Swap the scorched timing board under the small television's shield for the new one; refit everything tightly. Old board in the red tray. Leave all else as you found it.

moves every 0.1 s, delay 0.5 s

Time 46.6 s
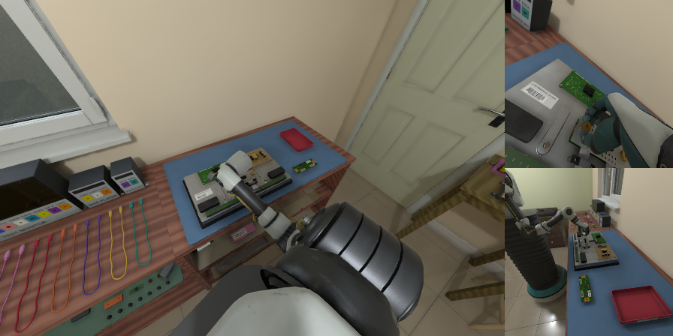C546 R474651374500600500450500587015t515532623i523562625m506562625r490540559l479540553e534629294 E454546

R461491514
R450496518
R445498520
R448500519
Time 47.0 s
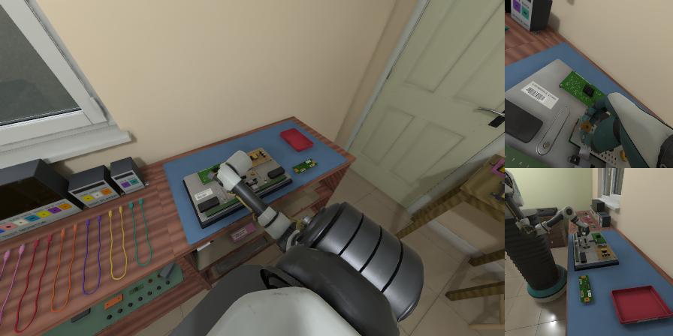C546 R474651374500600499450500587014t515532624i524561625m506562625r490541557l478541552e533629294 E454546

R452503518
R464511513
R480521507
R494525501
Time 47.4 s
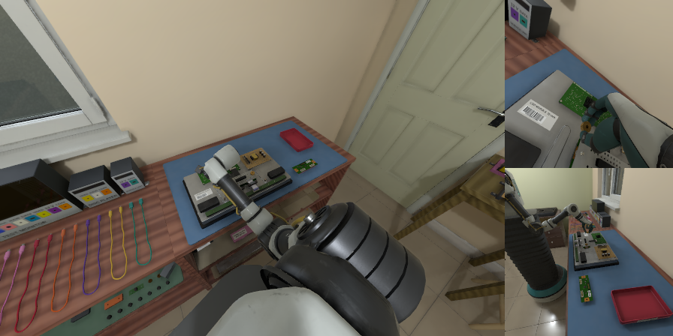C546 R461648379500600499450501587014t515532624i524561625m506562625r490542556l478542551e516627298 E454546

R501521499t501512497r500501499
R501513498
hold
hold
